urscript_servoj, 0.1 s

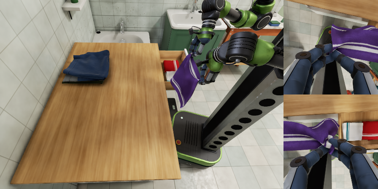R joints -33 -23 135 36 -91 106, 284 -22 1088, 19 6 -98, 34 -94 1, 0, tips 0 -10 145, 12 4 146, -12 4 146. L joints 8 -45 146 38 -86 108, 224 173 1087, 4 1 -100, 41 -91 0, 0, tips 0 6 144, 12 -3 146, -12 2 144. Torso joints 833. Base. Camera 380 705 1564, 15 -60 -78, -96 -28 3
servoj([-0.5748, -0.4003, 2.3534, 0.6217, -1.5842, 1.8465]) # right
rq_move(255) # right
set_thumb([0.000, -0.010, 0.145]) # right
set_index([0.012, 0.004, 0.146]) # right
set_middle([-0.012, 0.004, 0.146]) # right
servoj([0.1309, -0.7782, 2.5406, 0.6573, -1.5018, 1.8863]) # left
rq_move(255) # left
set_thumb([0.000, 0.006, 0.144]) # left
set_index([0.012, -0.003, 0.146]) # left
set_middle([-0.012, 0.002, 0.144]) # left
set_torso([0.833])
set_base([0.000, 0.000, 0.0000])

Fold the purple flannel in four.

servoj([-0.5582, -0.3595, 2.2783, 0.6400, -1.5971, 1.8427]) # right
set_thumb([0.000, 0.014, 0.132]) # right
set_index([0.012, -0.014, 0.137]) # right
set_middle([-0.012, -0.014, 0.137]) # right
servoj([0.1669, -0.7500, 2.4818, 0.6692, -1.5057, 1.8462]) # left
set_thumb([0.000, -0.014, 0.132]) # left
set_index([0.012, 0.014, 0.136]) # left
set_middle([-0.012, 0.013, 0.138]) # left
set_base([0.000, 0.000, -0.0004])
